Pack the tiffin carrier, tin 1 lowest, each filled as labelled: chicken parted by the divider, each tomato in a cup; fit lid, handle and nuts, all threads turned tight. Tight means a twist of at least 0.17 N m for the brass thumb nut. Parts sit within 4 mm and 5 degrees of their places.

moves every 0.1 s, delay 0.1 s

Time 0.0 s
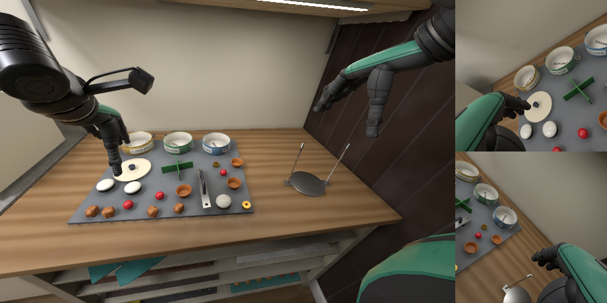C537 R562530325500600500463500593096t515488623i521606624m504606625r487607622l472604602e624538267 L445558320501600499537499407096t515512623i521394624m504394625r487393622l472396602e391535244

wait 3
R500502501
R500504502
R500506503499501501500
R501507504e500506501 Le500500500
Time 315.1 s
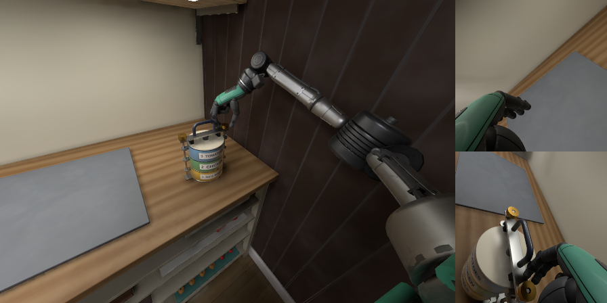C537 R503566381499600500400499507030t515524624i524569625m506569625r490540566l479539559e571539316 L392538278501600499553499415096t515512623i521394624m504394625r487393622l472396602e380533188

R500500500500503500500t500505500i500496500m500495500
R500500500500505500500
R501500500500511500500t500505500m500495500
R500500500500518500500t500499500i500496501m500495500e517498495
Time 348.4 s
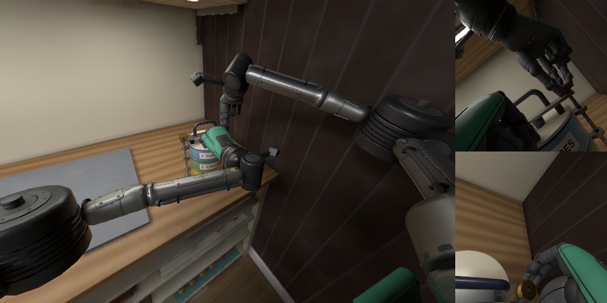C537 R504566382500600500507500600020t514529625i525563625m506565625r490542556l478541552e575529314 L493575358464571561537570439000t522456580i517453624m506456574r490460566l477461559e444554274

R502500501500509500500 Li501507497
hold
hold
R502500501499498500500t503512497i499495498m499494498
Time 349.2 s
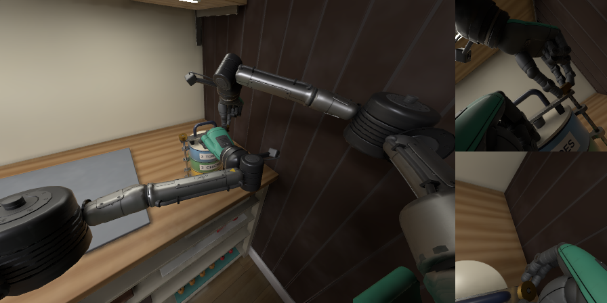C537 R504566382500600500513500599022t514527625i525563625m507565625r490543556l478542551e574529315 L493576358464571561537570439000t522456580i518452624m506456574r490460566l477461559e444554274

R501500500499460500500t499499500i500502500m500503500e524505492 Li500508497
R500500500499453500500t499496500i499506500m500504500r500499501l500499501 Li501509497
R499500500500452501500t500498500m500502500r500498504l501498503 Li501508497
R498501500499451501500r500499504l501498506
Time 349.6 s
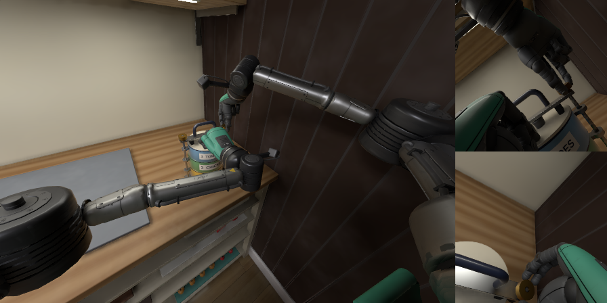C537 R504566382501600500467500594028t514525625i525567626m507568625r490542556l478542551e581531312 L493576358464571561537571439000t522456580i517452625m506456574r490460566l477461559e443554274

R499500500500452501500i500501500r500499507l500499503 Li501507497
R499500500500452501500t501501500i500499500 Li501507497
R499500500500453501500r500499505l501498503e482504508
R499500500499458501500r500500502 Li501506498
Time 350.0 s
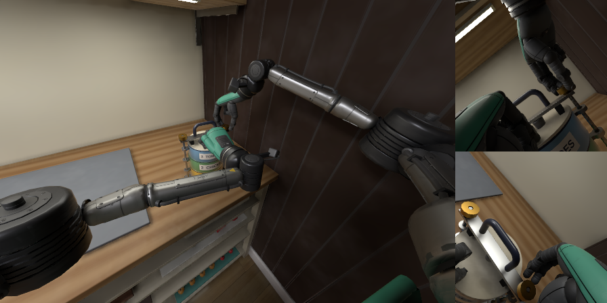C537 R504566382501600500412500548031t514524625i524570626m507569625r490540564l478540555e580536313 L493575358464571561537571439000t522456580i517453624m506456574r490460566l477461559e443554274

R499499501500467501500r500500502
R500500500500480501500
Rl500501501
hold
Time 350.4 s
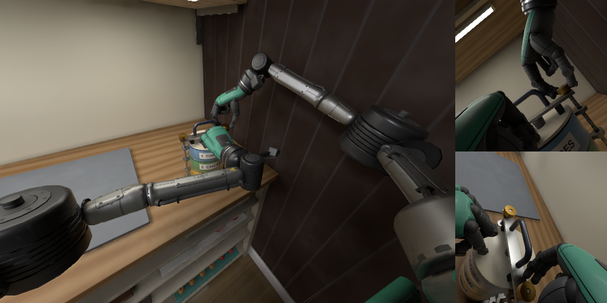C537 R504566381499600500401499511030t515524625i524569626m507569625r490540566l479538558e574535315 L493575358464571561537571439000t522456580i517453624m506456574r490460566l477461559e443554274

hold
Rl500500501
hold
R500500501
hold
R500500502 Li501506498
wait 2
